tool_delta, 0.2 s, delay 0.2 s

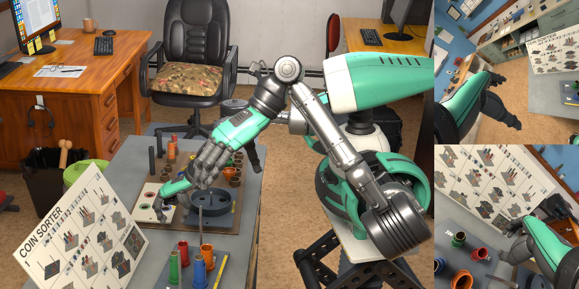R -113 829 1188, 0 100 -2, -99 0 16, 38, tips 15 21 124, 24 73 126, 7 74 125, -10 40 66, -21 39 59. L 27 497 863, 0 100 1, 93 0 37, 96, tips 15 12 123, 21 -106 124, 4 -106 125, -13 -107 122, -28 -104 102. Base. Camera 977, 0 45 89, 100 -1 0

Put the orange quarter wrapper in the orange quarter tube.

R397527495501499498501t500500500i500500500m500500500r500500500l500500500 L499500500 B500500500
